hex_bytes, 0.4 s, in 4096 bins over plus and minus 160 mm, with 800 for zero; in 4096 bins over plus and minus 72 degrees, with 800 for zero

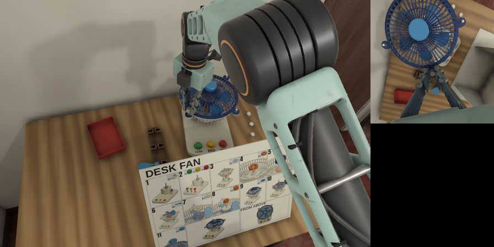R 43 621 512, 0 100 -1, 78 -1 -63, 16. Base. Camera 807, 4 81 58, 100 -4 0

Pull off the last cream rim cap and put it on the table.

6D48DD73F8007FF81DFFF800800800
